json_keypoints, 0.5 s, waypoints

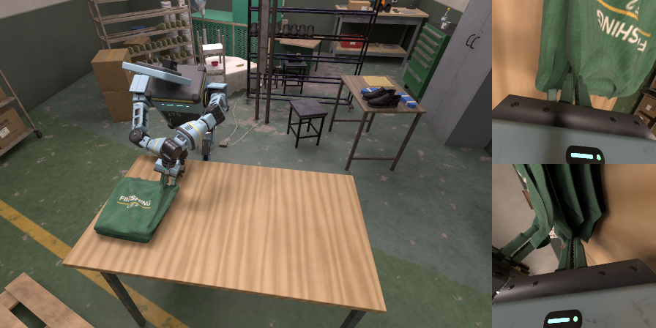R 658 127 54, 94 8 -32, -32 -1 -95, 3. L 713 104 112, 20 -32 -93, 1 -94 33, 6. Base. Camera 1582 641 1045, -75 -10 -65, -14 99 1
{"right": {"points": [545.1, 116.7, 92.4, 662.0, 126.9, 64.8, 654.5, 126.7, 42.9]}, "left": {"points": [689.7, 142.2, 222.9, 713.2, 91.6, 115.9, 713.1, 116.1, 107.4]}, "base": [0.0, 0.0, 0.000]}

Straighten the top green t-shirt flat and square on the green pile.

{"right": {"points": [545.0, 116.6, 92.1, 662.0, 126.9, 64.9, 654.5, 126.7, 42.6]}, "left": {"points": [692.7, 152.5, 228.6, 713.4, 93.5, 125.5, 713.3, 116.2, 115.4]}, "base": [0.1, 0.0, 0.000]}
